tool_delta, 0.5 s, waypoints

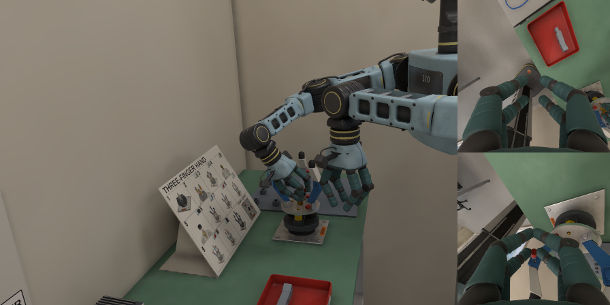R 166 486 1115, 56 83 3, -58 37 73, 0, tips 19 -6 130, 19 5 130, -19 11 131, -19 -11 131. L 217 384 819, 0 100 0, -62 0 78, 17, tips 19 17 131, 19 -16 131, -19 -16 131, -19 16 131. Base. Camera 674, -3 29 96, 100 10 0

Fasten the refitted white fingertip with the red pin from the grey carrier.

R492501506500499501500t500510495i500484491m500480490r500520490 L500501500500500500499t500500500i500500499m500499500r500500500 B500499500
